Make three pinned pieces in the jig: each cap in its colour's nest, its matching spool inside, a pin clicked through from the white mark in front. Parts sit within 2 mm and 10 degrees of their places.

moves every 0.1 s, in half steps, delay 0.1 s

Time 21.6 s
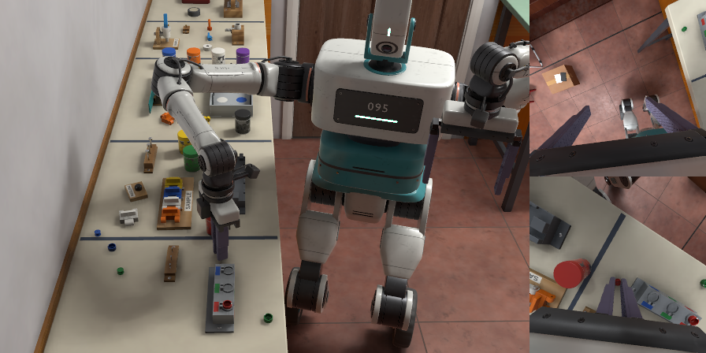C537 R478748501500600500541500409013e447672569 L600687491500600500403500523128e665634527

R500478500
R502458488500512500500
R504440470497532497500
R508442449495556496500
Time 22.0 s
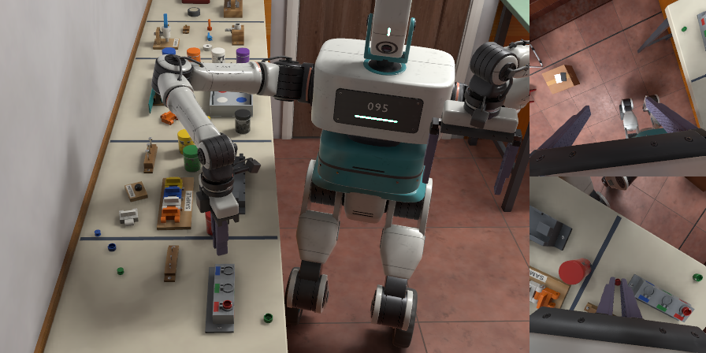C537 R478739498501600499531499405013e448669568 L600687491500600500403500523128e665634527

R511460432494578495500
R512480422492590494500e532482457
R513494418492592491500e532490457
R513498418492594488500e534494455
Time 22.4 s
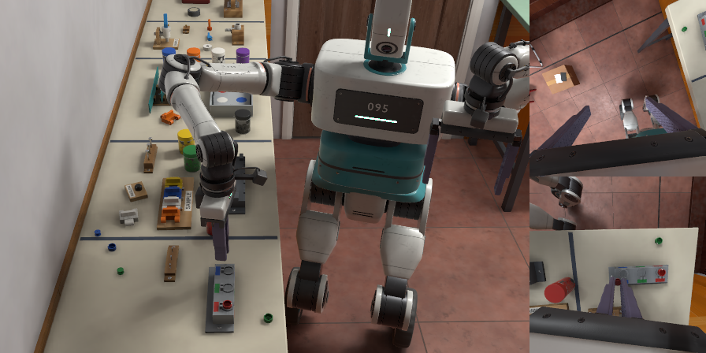C537 R480733484503600494477495403013e453666561 L600687491500600500403500523128e664634527

R511500419493594487500
R511502419493590487500
R513504418496584486500
R511506429496562489500
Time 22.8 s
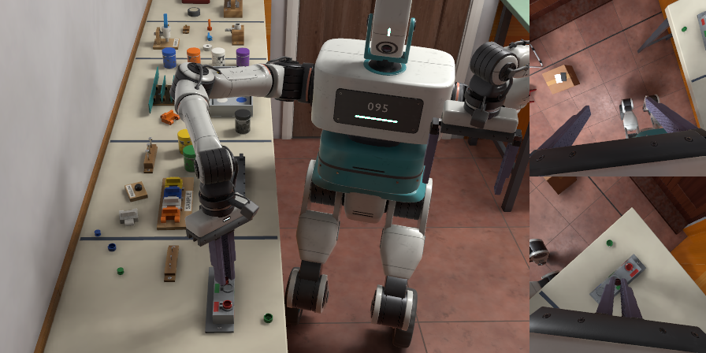C537 R483734465507599487416499446013e464666547 L600687491500600500403500523128e664634527

R506512451497530495500
R503510474
hold
R500502497499500502500
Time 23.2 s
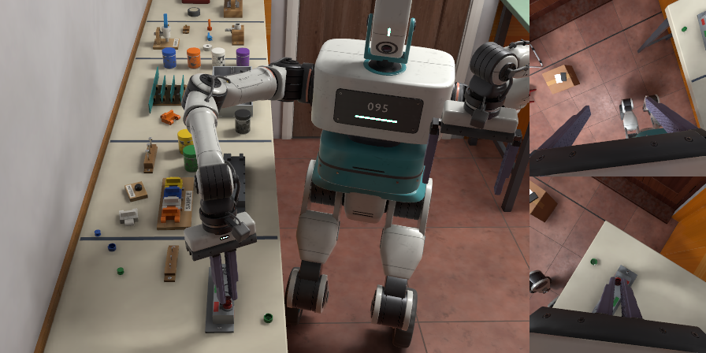C537 R485735457507598484409500458013e469668543 L600687491500600500403500523128e664634527

hold
R499500502
hold
hold
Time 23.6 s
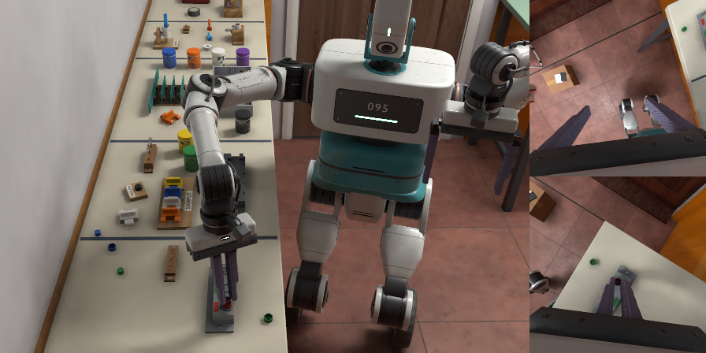C537 R484735458507598484409499458013e468668543 L600687491500600500403500523128e665634527

hold
R500504500
R500508500
R499508502503500500500
R499504502506500502500
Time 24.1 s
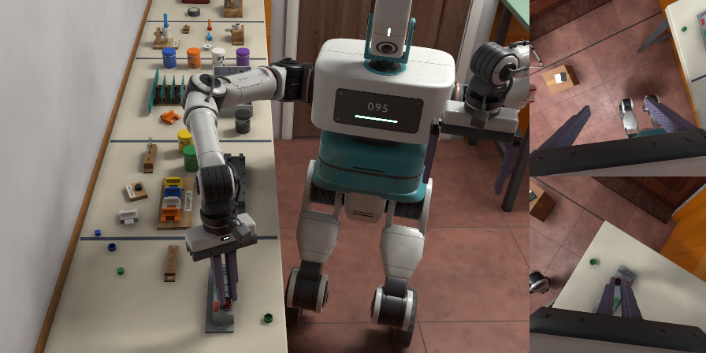C537 R484736458507598484409499458013e468668543 L600687491500600500403500523128e665634527

R500502500512500504500
R500504500517500508500
R501504498518500509500
R501502498517500508500
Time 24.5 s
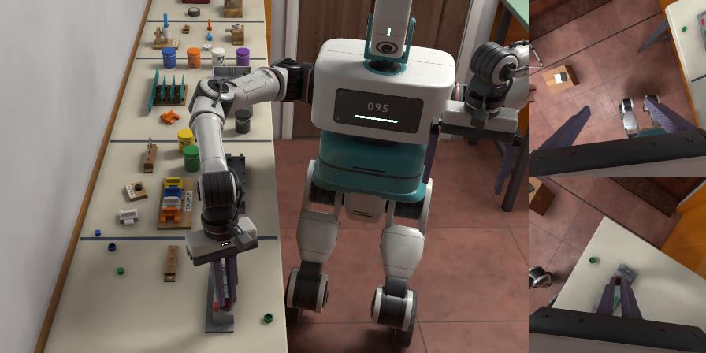C537 R484737458503600494409500458013e478670536 L600687491500600500403500523128e664634527

R502500501511500506500
R500500500
hold
hold
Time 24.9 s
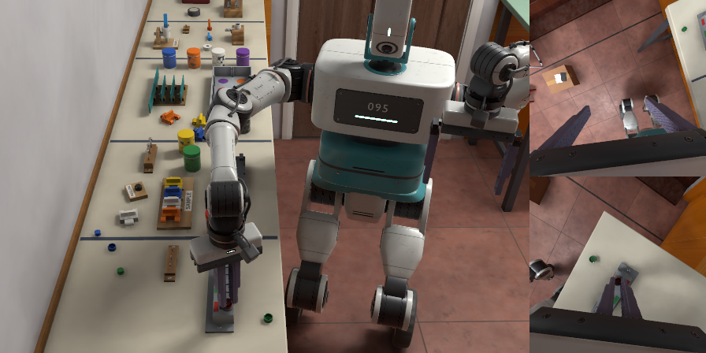C537 R484737458499600500409500458013e483672533 L600687491500600500403500523128e664634527

R500504500
R500506500
R500506500
R500504500500500500511
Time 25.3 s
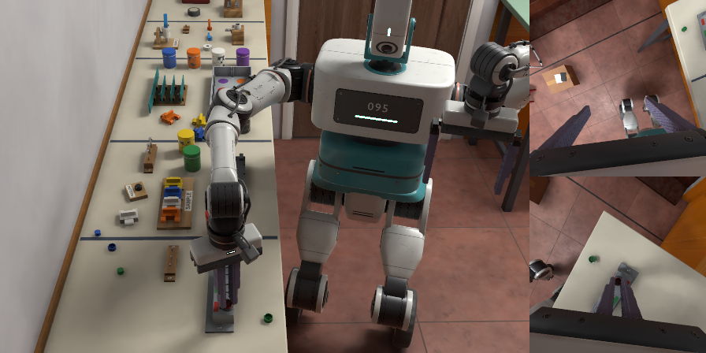C537 R484738458500600500409500458013e483672533 L600687491500600500403500523128e665634527

hold
R500502500
hold
hold
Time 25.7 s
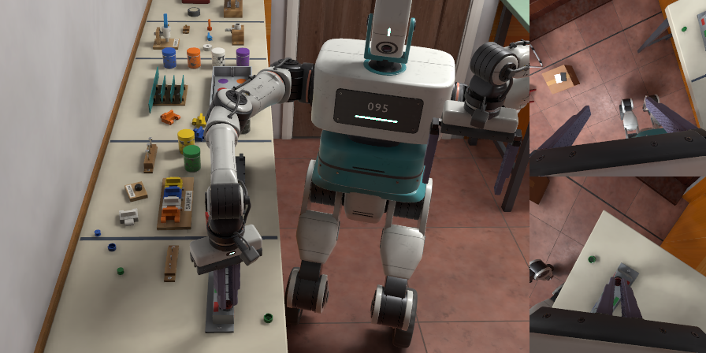C537 R484739458499600500409500458023e482672533 L600687491500600500403500523128e665634527

hold
hold
hold
R508490499498500499504
R521484499498496499500
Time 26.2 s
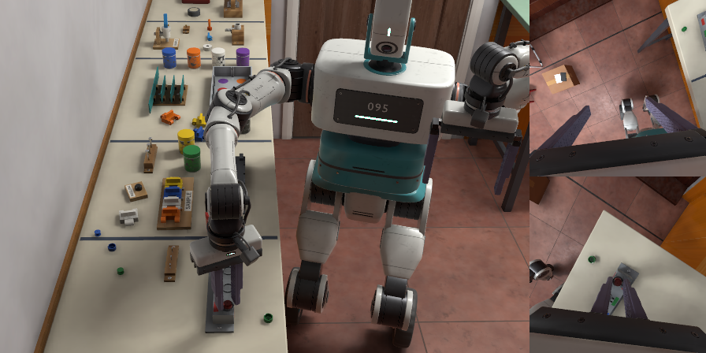C537 R485739458500600500409500458028e482672533 L600687491500600500403500523128e665634527

R551486498500472500500
R578494496502448501500
R583514496500442500500
R571534498500448500500
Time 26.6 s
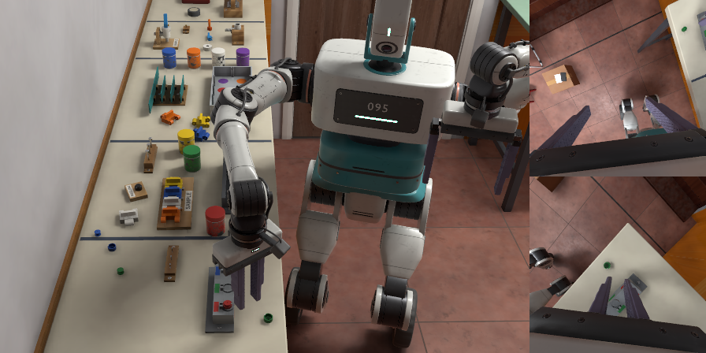C537 R499737457500600500426500433028e487671531 L601687491500600500403500523128e665634527

R542540498500468500500
R517532498
R501518498
hold
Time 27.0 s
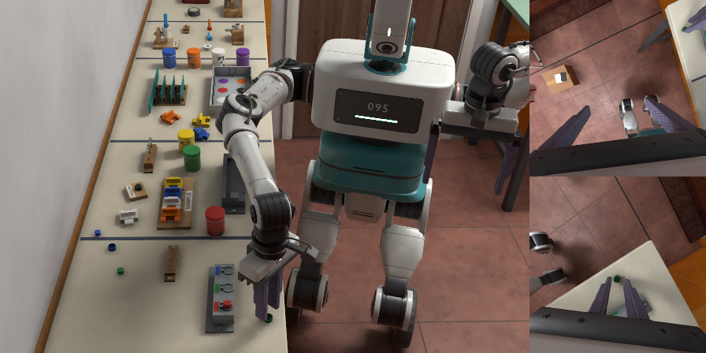C537 R505744456499600500437499423028e488674530 L600687491500600500403500523128e664634527

hold
hold
R503510500
R504518501
R504520501
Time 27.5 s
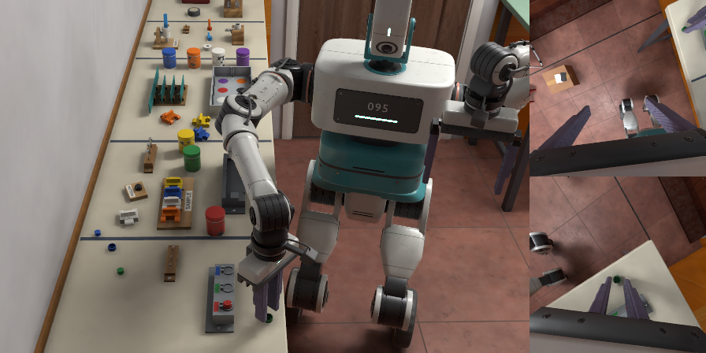C537 R505745456500600500436499423028e488674530 L600687491500600500403500523128e665634527

R503516500500502500500
R500510500
hold
R500500500
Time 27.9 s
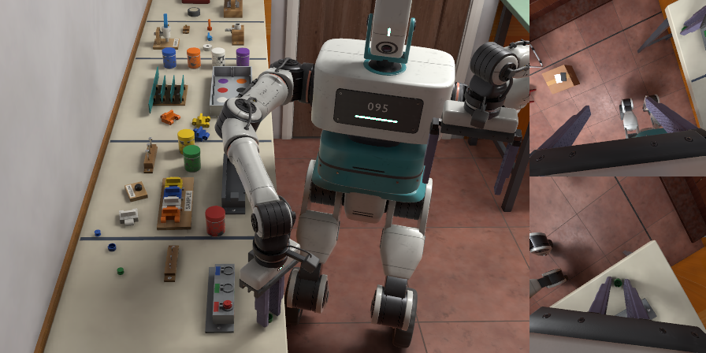C537 R505748457500600500436500423028e488676530 L600687491500600500403500523128e665634527

hold
R500500500500500500485
hold
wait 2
R500498500
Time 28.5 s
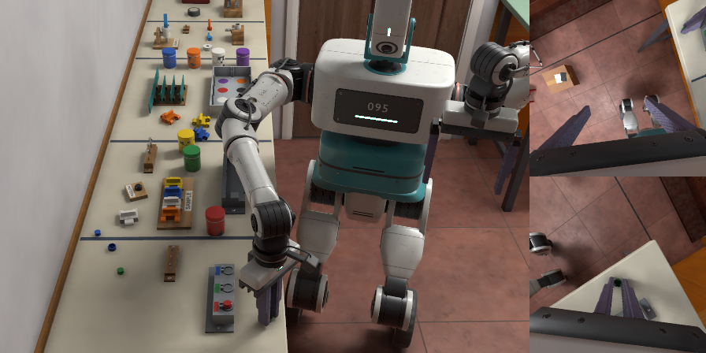C537 R505748457500600500436500423018e488676530 L600687491500600500403500523128e665634527

R500486500
R499474502500502500495
R495460503499520502500
R489452507500542503500e502466507
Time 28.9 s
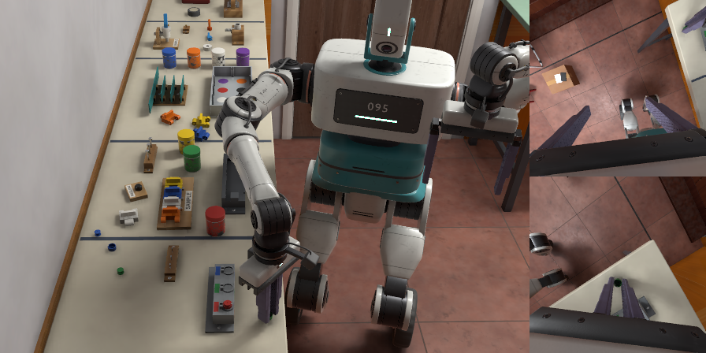C537 R505745457500600500434499425018e487673530 L600687491500600500403500523128e665634527

R487460510499564504500
R485474509498580506500
R481482510498586506500
R480484512497586507500
